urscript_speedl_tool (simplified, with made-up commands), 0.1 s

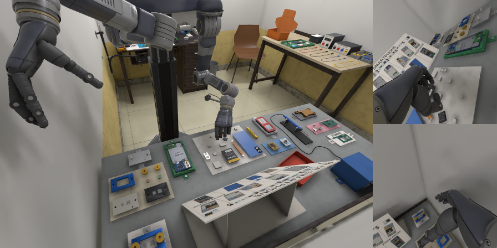R -216 182 262, 54 82 -21, -55 15 -82, 96, tips 15 -12 123, 21 106 124, 4 106 125, -13 107 122, -28 104 102. L 163 602 553, 2 96 -29, 36 26 89, 14, tips 17 -26 106, 17 -68 108, 6 -43 74, -10 -41 66, -21 -39 59. Base. Camera 654, 0 68 73, 100 -1 0

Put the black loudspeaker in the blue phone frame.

right: speedl(in_tool([0.000, 0.000, 0.000, 0.00, 0.00, 0.00]), a=5)
right: rq_move(0)
right: set_thumb([0.000, 0.000, 0.000])
right: set_index([0.000, 0.000, 0.000])
right: set_middle([0.000, 0.000, 0.000])
right: set_ring([0.000, 0.000, 0.000])
right: set_little([0.000, 0.000, 0.000])
left: speedl(in_tool([-0.051, 0.116, 0.025, -0.29, 0.23, 0.49]), a=5)
left: rq_move(215)
left: set_thumb([0.000, 0.000, 0.000])
left: set_index([0.000, 0.000, 0.000])
left: set_middle([0.000, 0.000, 0.000])
left: set_ring([0.000, 0.000, 0.000])
left: set_little([0.000, 0.000, 0.000])
set_base([0.000, 0.000, 0.00])
